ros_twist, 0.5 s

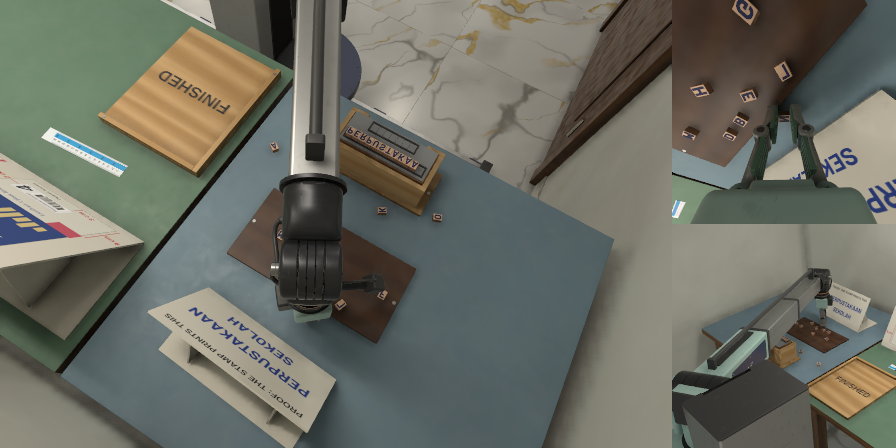R 538 -853 21, 0 0 -100, 65 -76 0, 15. Camera 603 -979 743, -13 36 -92, 86 50 7

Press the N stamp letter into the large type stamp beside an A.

twist: {linear: {x: 0.004, y: 0.020, z: 0.039}, angular: {x: 0.00, y: 0.00, z: -0.09}}
gripper: {position: 0.000}
